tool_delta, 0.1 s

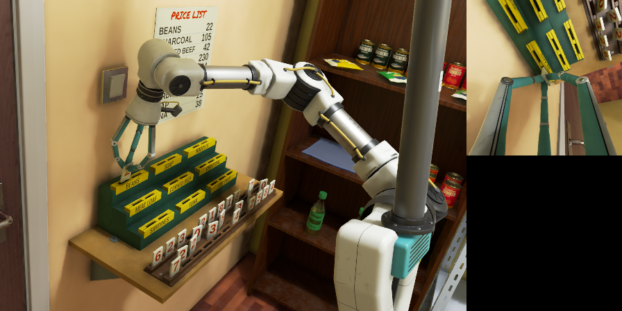R -178 522 952, -20 97 12, -2 12 -99, 1, tips 0 -5 198, 10 5 199, -4 2 199. Base. Camera 711, 7 43 90, 99 -17 0

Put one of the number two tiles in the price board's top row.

R498500508499499501507t500511495i483491493m518489492 B500500500
